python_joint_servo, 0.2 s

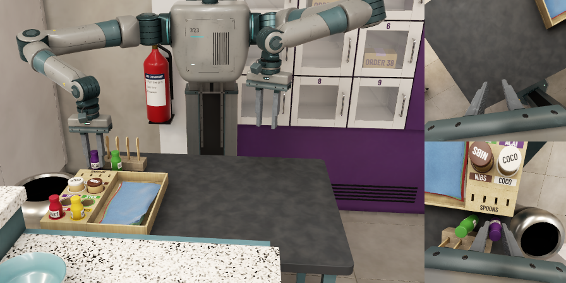R joints 87 65 -103 115 82 -76 56, 511 -378 49, -1 0 -100, -8 -100 0, 33. L joints 112 40 -111 118 -79 77 48, 529 185 199, 1 -1 -100, -43 -91 0, 38. Torso joints 715. Base. Camera 1843 41 731, -91 -2 -41, -2 100 -1
right.servo_j([1.523, 1.132, -1.797, 2.013, 1.439, -1.335, 0.978])
right.gripper.move(0.033)
left.servo_j([1.950, 0.705, -1.929, 2.057, -1.372, 1.338, 0.840])
left.gripper.move(0.038)
torso.move(0.715)
base.move(0.000, 0.000, 0.000)

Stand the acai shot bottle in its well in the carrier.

right.servo_j([1.539, 1.139, -1.788, 2.030, 1.442, -1.352, 0.987])
right.gripper.move(0.030)
